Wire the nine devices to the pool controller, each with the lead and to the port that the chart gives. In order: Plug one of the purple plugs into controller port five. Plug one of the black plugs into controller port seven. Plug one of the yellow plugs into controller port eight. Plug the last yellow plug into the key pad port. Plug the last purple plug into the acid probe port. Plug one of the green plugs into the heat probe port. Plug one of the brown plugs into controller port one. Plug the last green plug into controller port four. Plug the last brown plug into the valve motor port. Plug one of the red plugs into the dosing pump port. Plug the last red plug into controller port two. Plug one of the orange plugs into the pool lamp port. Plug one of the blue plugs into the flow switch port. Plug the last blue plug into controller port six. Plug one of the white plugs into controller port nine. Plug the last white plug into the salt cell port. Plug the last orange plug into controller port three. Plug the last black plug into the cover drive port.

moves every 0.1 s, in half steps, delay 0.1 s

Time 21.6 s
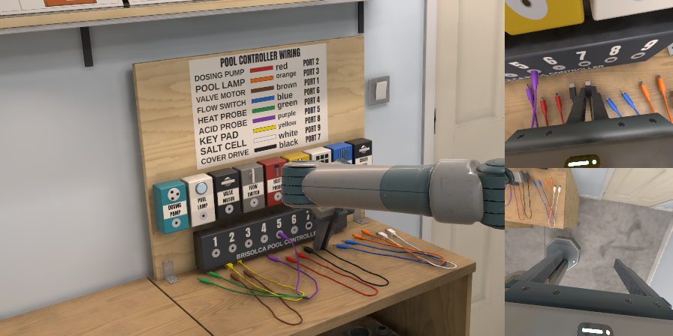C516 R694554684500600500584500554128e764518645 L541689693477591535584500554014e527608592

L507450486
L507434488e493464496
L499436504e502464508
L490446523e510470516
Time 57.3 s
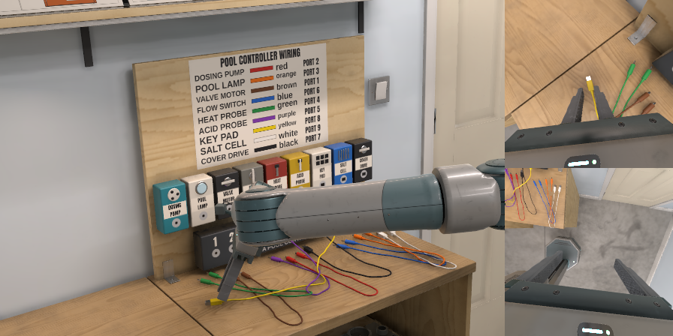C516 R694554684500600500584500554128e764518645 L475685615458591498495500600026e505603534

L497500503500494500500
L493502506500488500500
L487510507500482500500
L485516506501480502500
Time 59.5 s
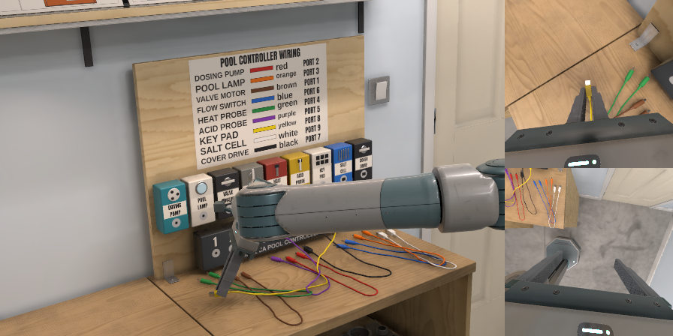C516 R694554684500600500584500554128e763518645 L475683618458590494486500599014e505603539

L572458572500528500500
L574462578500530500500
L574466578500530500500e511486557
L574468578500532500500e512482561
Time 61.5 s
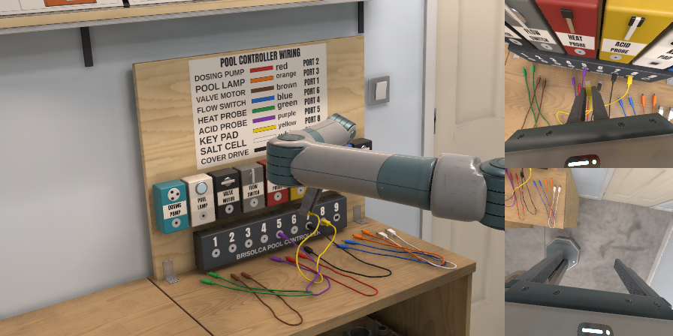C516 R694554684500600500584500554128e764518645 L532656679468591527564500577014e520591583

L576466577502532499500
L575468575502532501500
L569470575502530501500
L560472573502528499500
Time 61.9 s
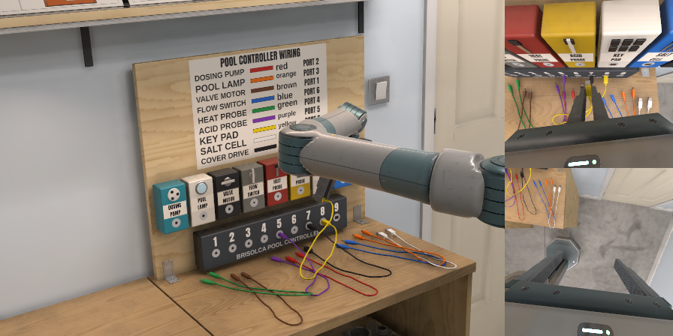C516 R695554684500600500584500554128e764517646 L545651693473591533578500563014e529588595

L536482561
L513492544500510500500
L498498523
L494498510
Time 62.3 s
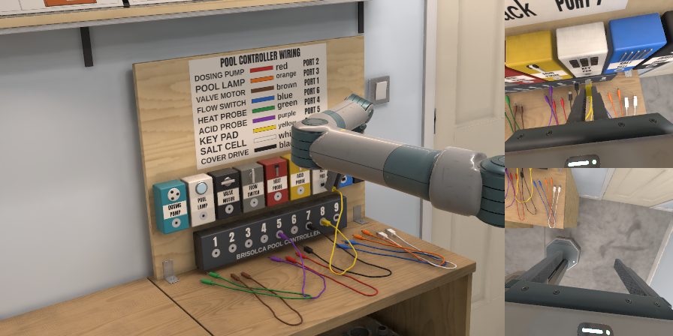C516 R695554684500600500584500554128e764517646 L551648703477591535584500555014e534588601

hold
hold
hold
hold
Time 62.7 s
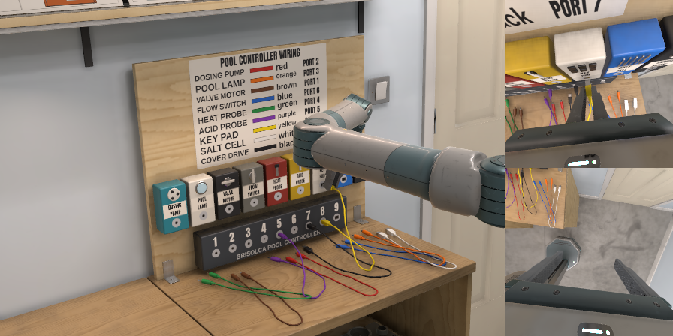C516 R695554684500600500584500554128e764517645 L551648704477591535584500555014e535588601

hold
L499498496
L497498495
hold
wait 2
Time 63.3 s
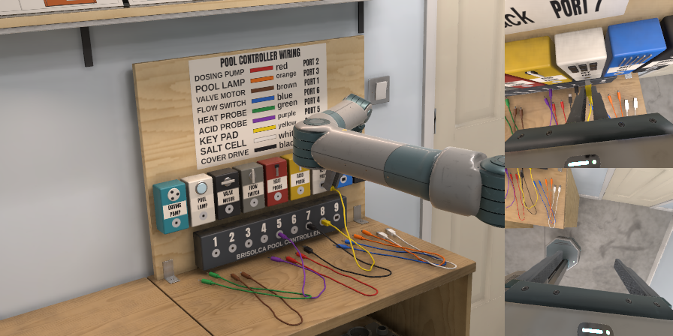C516 R695554684500600500584500554128e764517646 L550648704477591535584500555014e534588601

hold
L499498502499500498500
L496498507498500499500
L491498515
L486498518
L485498521
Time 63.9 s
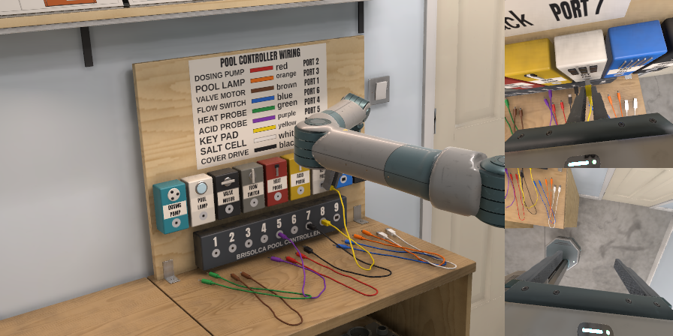C516 R694554684500600500584500554128e764517646 L550648705477591534584500555014e535588602

L483498523
L481498523
L481500523
L483500521
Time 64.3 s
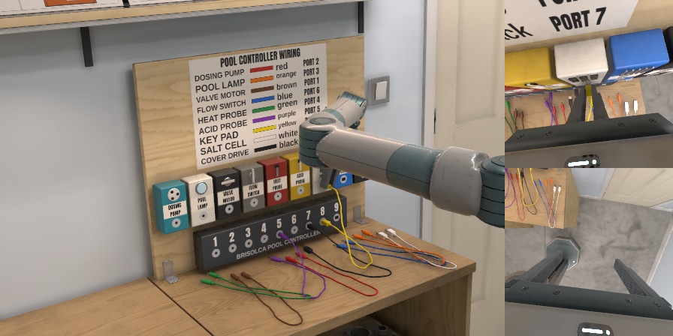C516 R695554684500600500584500554128e764517646 L548648708478592533584501555014e538588604

hold
L490500509
L495500503e494494493
L494500502
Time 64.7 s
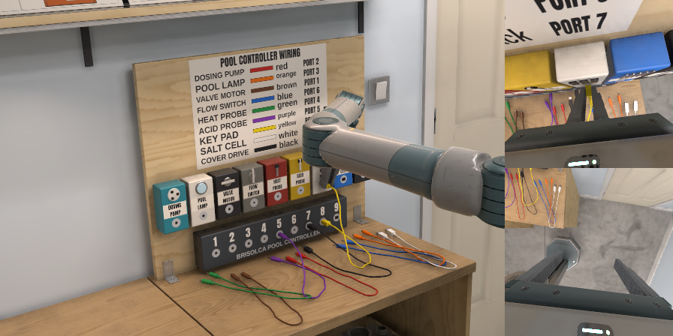C516 R695554684500600500584500554128e764517646 L548648708478592532584501555014e539589605

hold
hold
hold
hold
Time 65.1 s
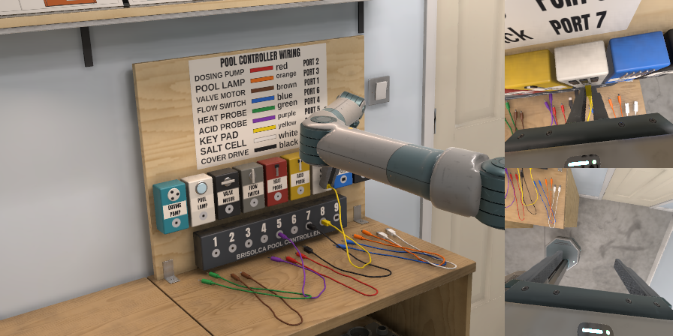C516 R695554684500600500584500554128e763518646 L548648708478592533584501555014e538588605

hold
L496498501502500499510
L499496498502500499509
L502482491
L504464483
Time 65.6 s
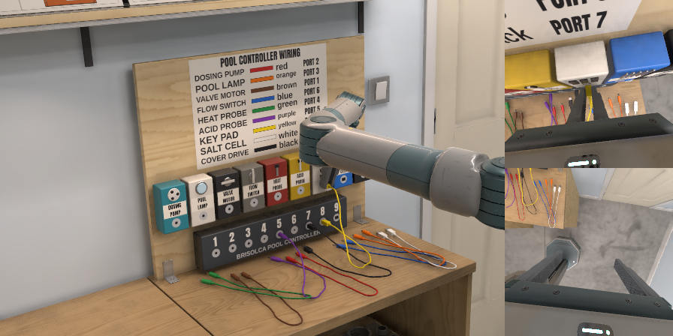C516 R694554684500600500584500554128e763518646 L548648708478592533584500555014e538587604

L497454457504500501500
L484450432505500503500
L459492415505500503500
L438534413505500503500e429520417
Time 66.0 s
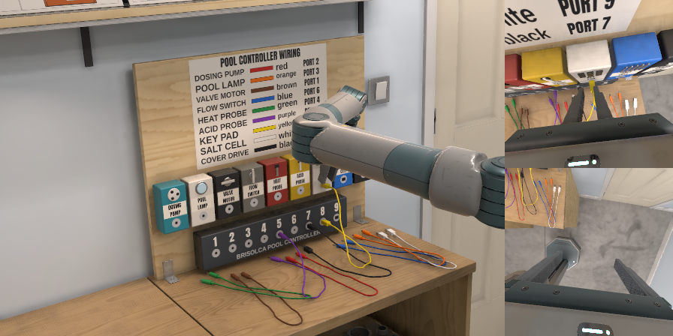C516 R695554684500600500584500554128e764518645 L547642702477591535584500554023e534585600

L424564414505498503500
L420576415505498503500
L420574413505498503500
L421574411505498503500
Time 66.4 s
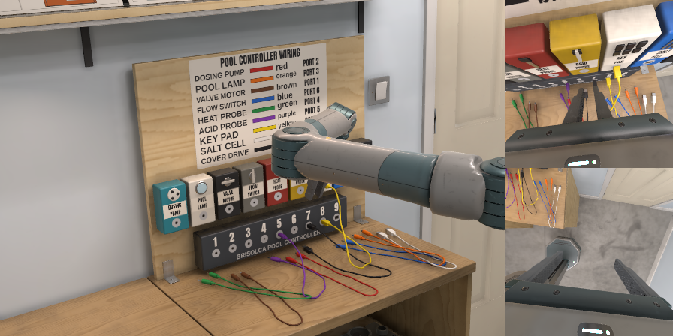C516 R694554684500600500584500554128e764518645 L536651689475589538583500555023e523588586

L421574411505498503500e448542404
L422576413505498503500e455542406
L422578421505498503500e463542414
L427584432505500503500e469542421
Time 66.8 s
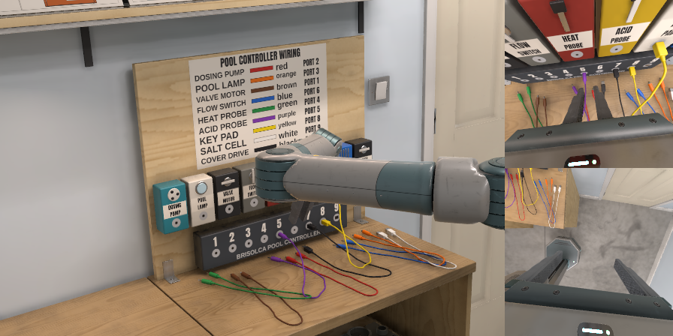C516 R694554684500600500584500554128e764518646 L522665674473588540583500556023e512597567

L436588461e484544455
L448588489502500501500e498550484
L462576512e507542511
L476564519
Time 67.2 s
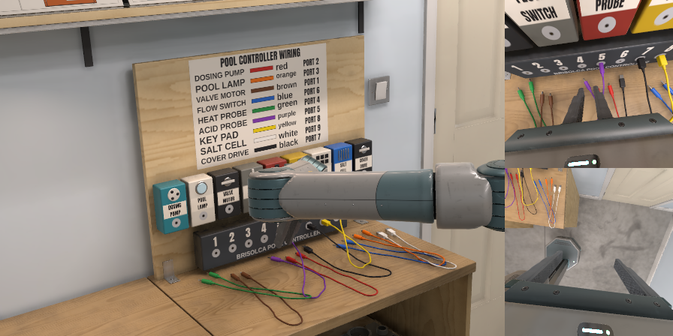C516 R694553684500600500584500554128e764518645 L512679670472587541583500556023e510604561

L487540514
hold
L498504501
hold
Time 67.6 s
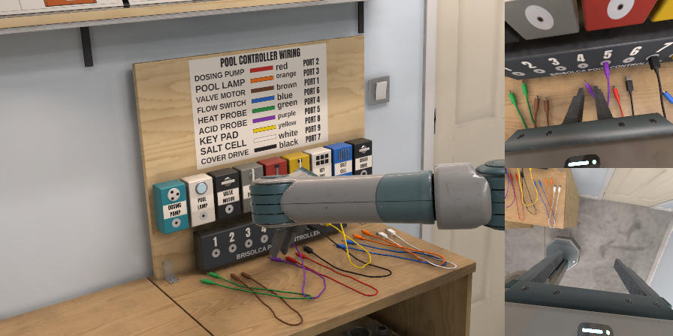C516 R694554684500600500584500554128e763518645 L511684672472587541583500556023e511607563

hold
hold
hold
hold
L502498499
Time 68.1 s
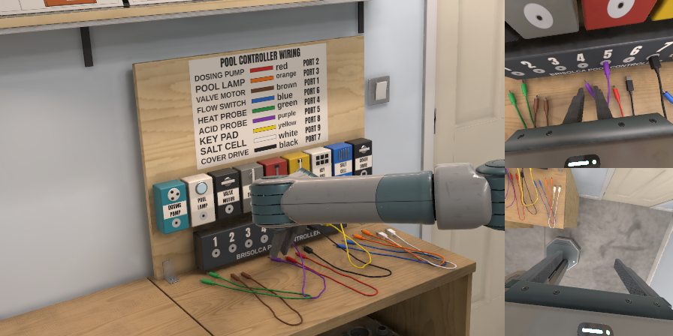C516 R694554684500600500584500554128e763518645 L511684672472587541583500556023e511607563

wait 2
L497510505500498500500
L494520510500496500500
L491528515500494500500
L491524513
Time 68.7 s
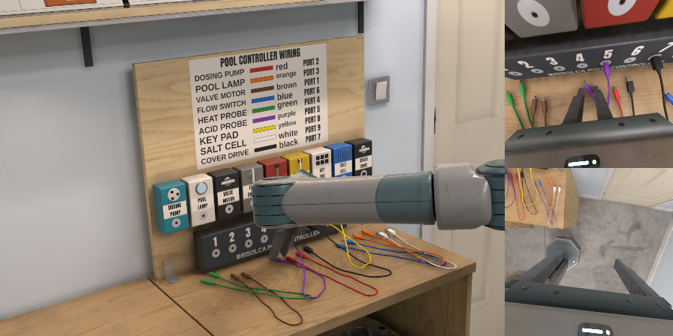C516 R694554684500600500584500554128e763518645 L510686673472587541582500557023e512608564

L494514508501496502500
hold
hold
hold
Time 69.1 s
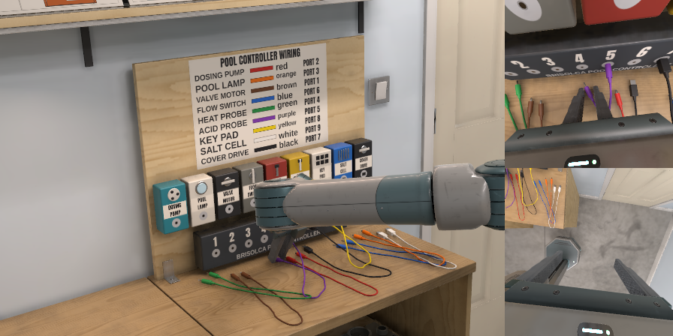C516 R694554684500600500584500554128e763518645 L509689675470586540581500559023e513610566

hold
L501500498500500500477
hold
hold
hold
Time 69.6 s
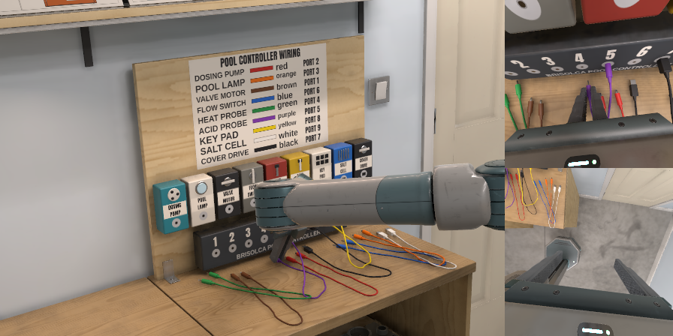C516 R694554684500600500584500554128e763518645 L509689675470587540581500559011e513610566

L499498498
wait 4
L499498498
hold
hold
L504486491
L509470485
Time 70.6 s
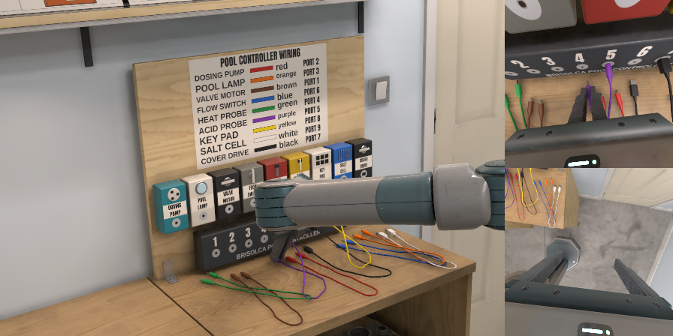C516 R694554684500600500584500554128e763518645 L509689675470587540581500559011e513610566

L514450476
L522434472
L531420477
L543412491499502498500e496450501
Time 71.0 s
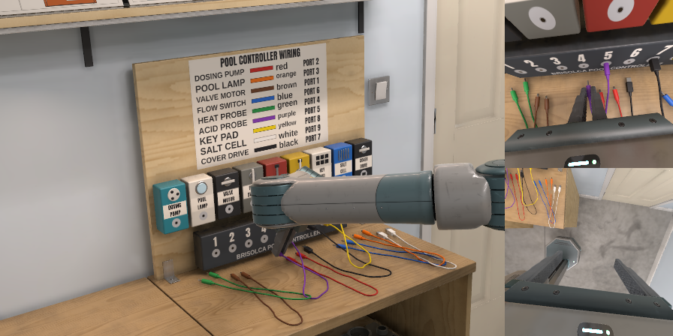C516 R694554684500600500584500554128e763518645 L512680671470586541581500559011e511606563

L553408515498502499500e508448529
L561408538
L568408555496502499500
L572408564497502497500
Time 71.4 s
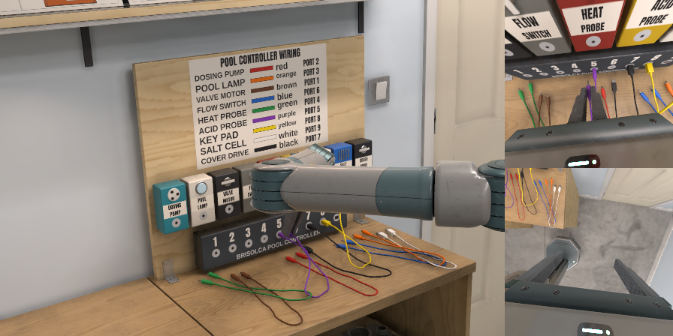C516 R694554684500600500584500554128e763518645 L521666675471587540581500558011e513598568

L572410564497504497500
L570412564
L560422563498502499500e544458573
L547438560e545464571
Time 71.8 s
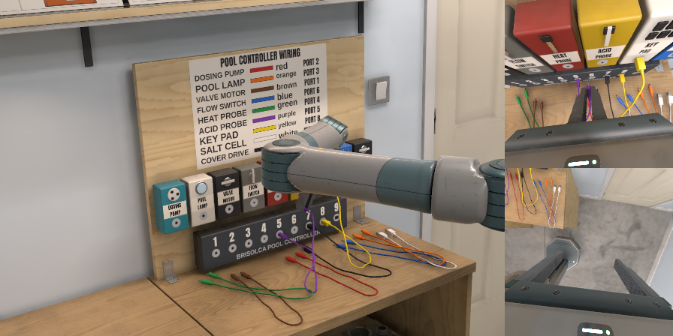C516 R694554684500600500584500554128e763518645 L530654685473588539582500557011e517593577

L525462549
L507484535500502500500
L497496519
hold
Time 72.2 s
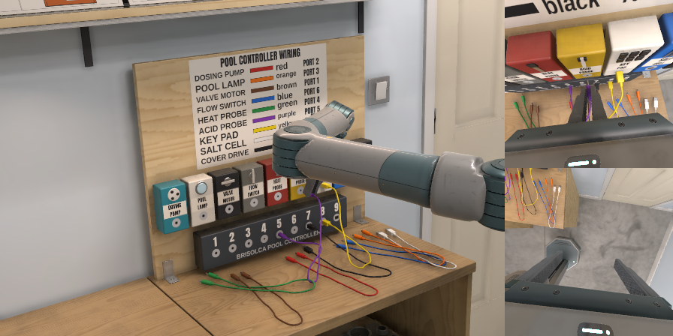C516 R695554684500600500584500554128e763518645 L535648693473589538582500557011e523588586

hold
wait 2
L499498498
hold
hold
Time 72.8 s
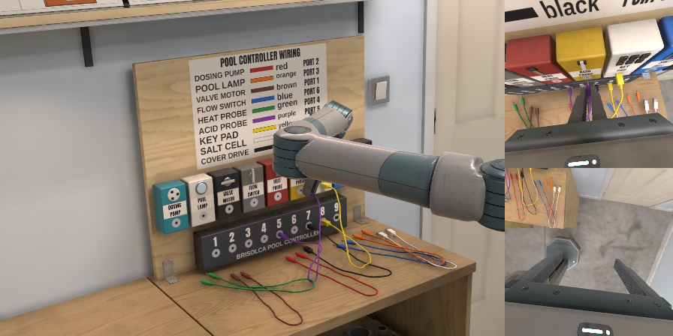C516 R694554684500600500584500554128e763518645 L534648694474588539583500556011e523588587

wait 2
L497496503
L494496510
L489498515
L489498520
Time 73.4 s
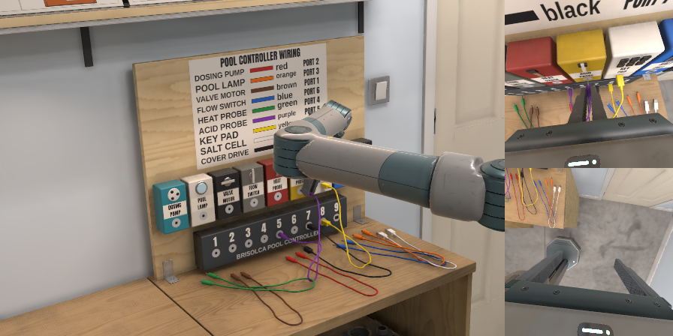C516 R694554684500600500584500554128e763518645 L533648695474588539583500556011e523588587

L489498515
L490498511502500501500
hold
hold
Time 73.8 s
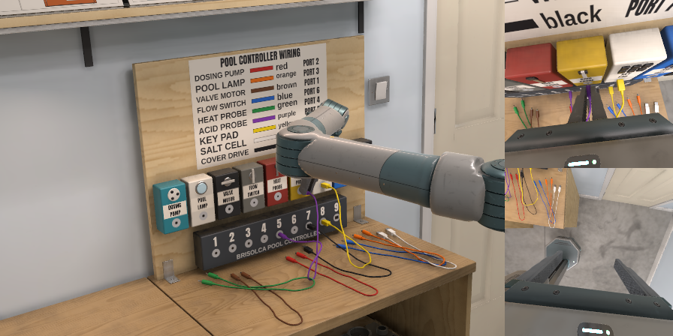C516 R694554684500600500584500554128e763518645 L532648697474589538583500556011e525589589

hold
L492498508
L488498518
L485498522
L482498525
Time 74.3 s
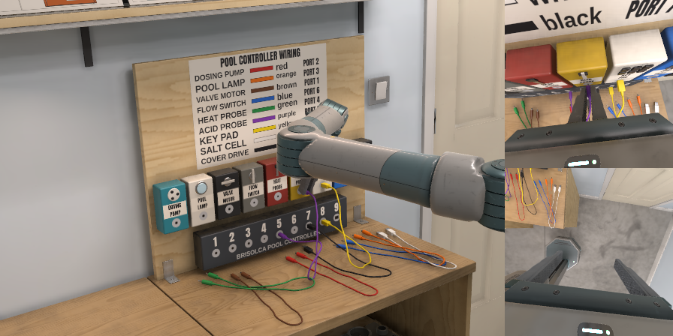C516 R695554684500600500584500554128e763518645 L532648697474589537583500556011e525589590

L485500521
hold
L492498510
L497498503
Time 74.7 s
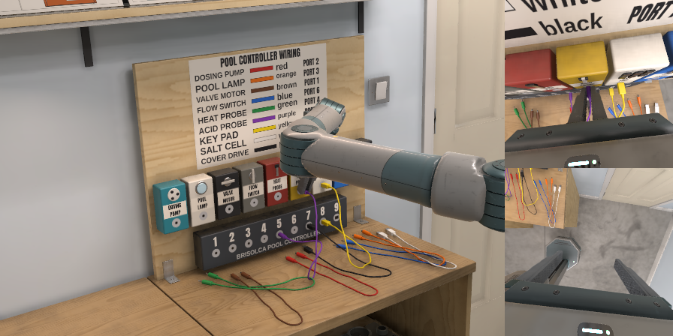C516 R695554684500600500584500554128e763518646 L531648698474590537583501556011e527589592

L498498501
hold
hold
hold
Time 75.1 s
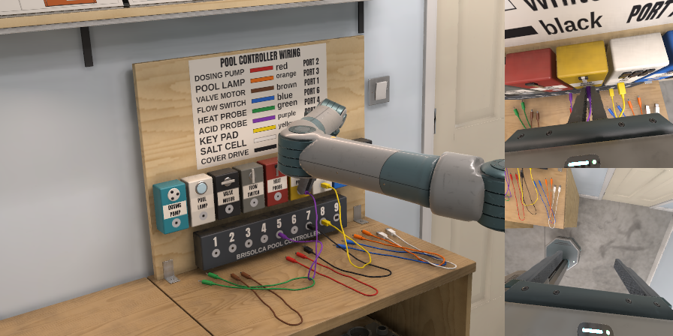C516 R694554684500600500584500554128e763518645 L531648698474589538583501556011e526589591

hold
hold
L499498502502500501510
L500494500
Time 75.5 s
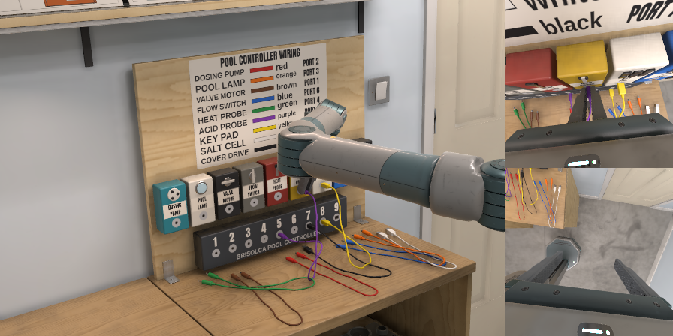C516 R694554684500600500584500554128e763518645 L531648698474589538583501556013e526589591

L506482490
L504466476502498499500e490480484
L487466452502494499500e477478467
L461478428500488500500e463486444
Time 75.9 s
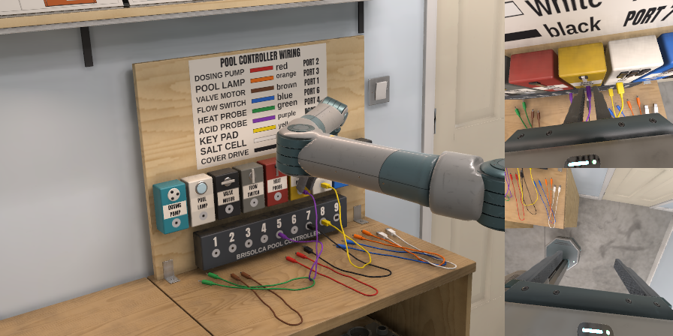C516 R694554685500600500584500554128e764518645 L531644696473588539582500557021e524587589

L430510413499482498500e456504435
L409538412498480499500e454522425
L397558413497478497500e456532425
Re493500504 L395564416498480499500e461534428
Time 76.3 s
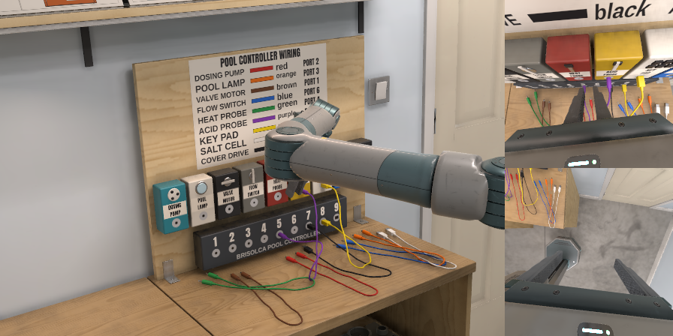C516 R695554684500600500584500554128e764518645 L521647685470588536577500564021e519587580

L395564416498478499500e465532429
L395564414498478499500
L395562414498478499500
L395564414499478498500
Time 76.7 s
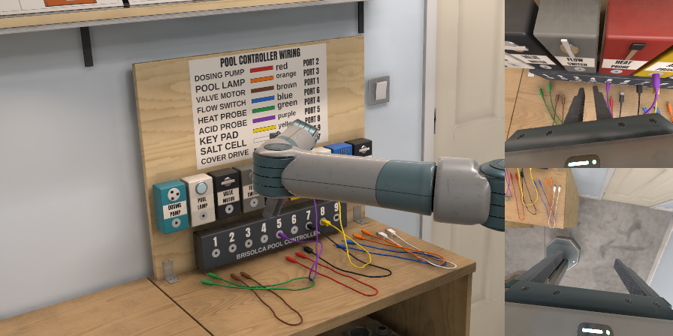C516 R694554684500600500584500554128e763519645 L505657672467589531569500572021e513592568

L395566414499478498500e478530438
L395566414499478498500
L395564416498478499500
L397566415498478499500
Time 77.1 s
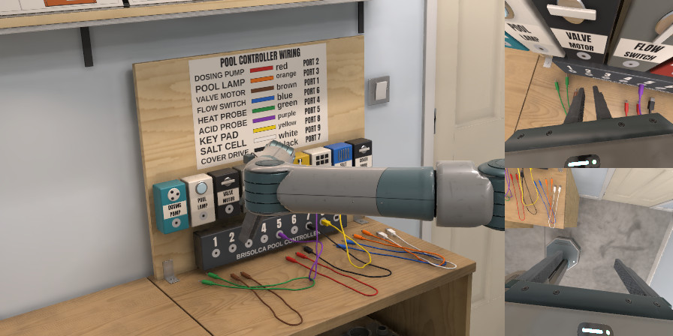C516 R694554684500600500584500554128e764518645 L486669656465590526559500581021e508598554

L400566416498478499500
L403564420499480498500
L420558440499484498500e497524472
L440548460
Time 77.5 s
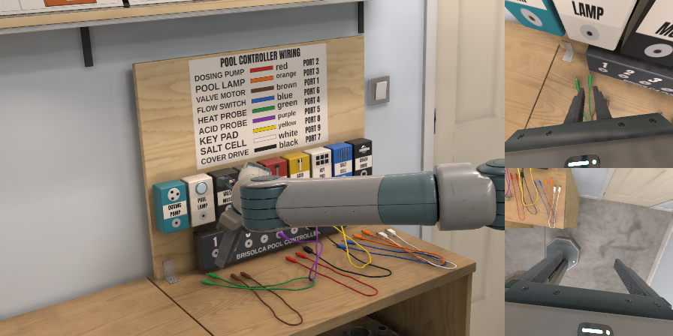C516 R694554684500600500584500554128e764518645 L470680644463591521549500587021e506603547

L466532482
hold
hold
hold
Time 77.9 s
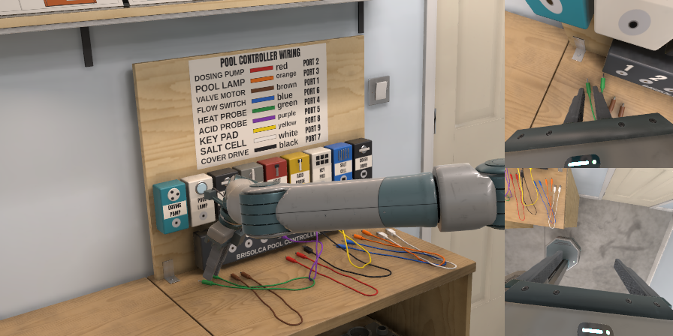C516 R694554684500600500584500554128e764518645 L466684642463591520548500588021e506605546

hold
hold
hold
L504498499
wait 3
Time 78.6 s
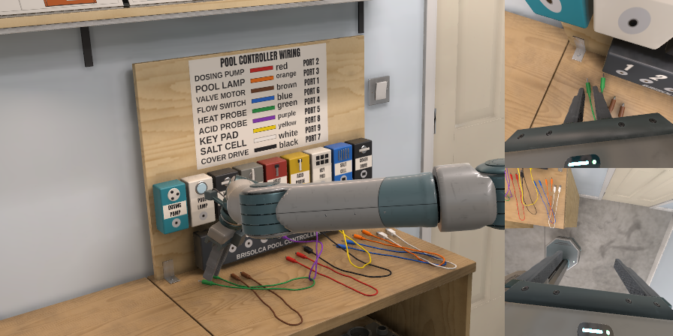C516 R694554684500600500584500554128e764518645 L466684642463591520548500588021e507605546

hold
L496510501500498500500
L493520504
L489528505
L491524504
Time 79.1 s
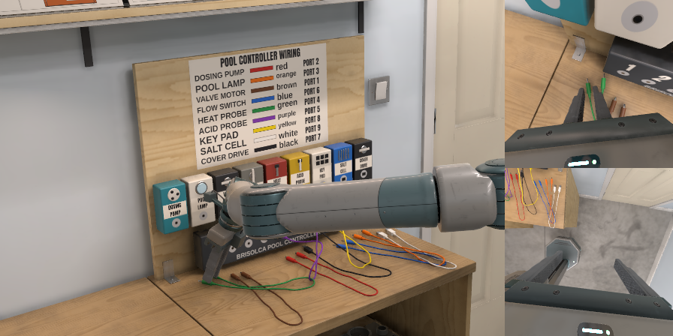C516 R694554684500600500584500554128e764518645 L465687642463591520547500588021e507606548

L492514502500500500500
L498506499
L499500498
hold
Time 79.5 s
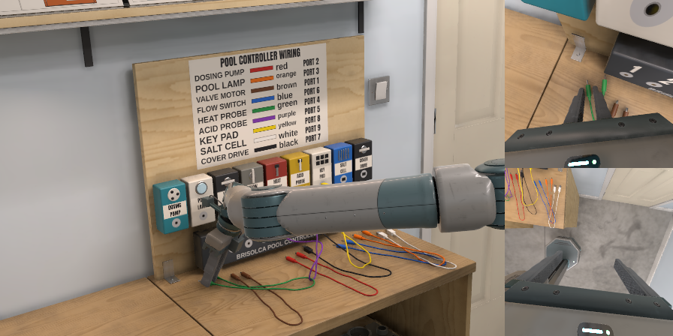C516 R694554684500600500584500554128e764518645 L464689643463591520547500588021e507607549

L502498499500500500479
hold
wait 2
L501496498
L507484496
